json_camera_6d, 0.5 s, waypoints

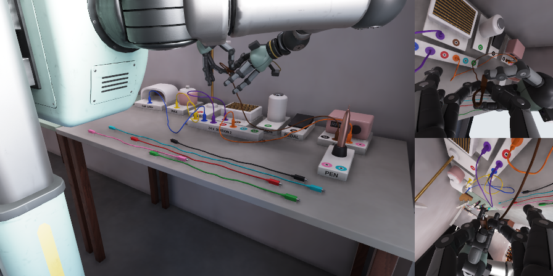R 95 -239 935, -73 26 63, -16 83 -53, 13, tips 0 -16 144, 23 78 145, 0 15 146, -23 78 145. L 73 -247 932, 61 74 29, 76 -43 -49, 4, tips 0 12 143, 23 -81 144, 0 -10 146, -23 -81 143. Base. Camera 1180, -1 -92 -39
{"right": {"position": [0.095, -0.239, 0.935], "rotation": [0.668, 0.486, 0.564, -0.160, 0.833, -0.529], "gripper": 0.013, "thumb": [0.000, -0.016, 0.144], "index": [0.023, 0.078, 0.145], "middle": [0.000, 0.015, 0.146], "ring": [-0.023, 0.078, 0.145]}, "left": {"position": [0.073, -0.247, 0.932], "rotation": [0.233, -0.517, 0.824, 0.757, -0.435, -0.487], "gripper": 0.004, "thumb": [0.000, 0.012, 0.143], "index": [0.023, -0.081, 0.144], "middle": [0.000, -0.010, 0.146], "ring": [-0.023, -0.081, 0.143]}, "base": [0.000, 0.000, 0.000]}

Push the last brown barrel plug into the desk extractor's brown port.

{"right": {"position": [0.095, -0.239, 0.935], "rotation": [0.668, 0.486, 0.564, -0.159, 0.833, -0.529], "gripper": 0.040, "thumb": [0.000, -0.029, 0.144], "index": [0.023, 0.100, 0.131], "middle": [0.000, 0.028, 0.146], "ring": [-0.023, 0.102, 0.130]}, "left": {"position": [0.073, -0.247, 0.932], "rotation": [0.233, -0.517, 0.824, 0.757, -0.435, -0.487], "gripper": 0.000, "thumb": [0.000, -0.026, 0.116], "index": [0.023, -0.079, 0.145], "middle": [0.000, 0.043, 0.094], "ring": [-0.023, -0.077, 0.145]}, "base": [0.000, 0.000, 0.000]}
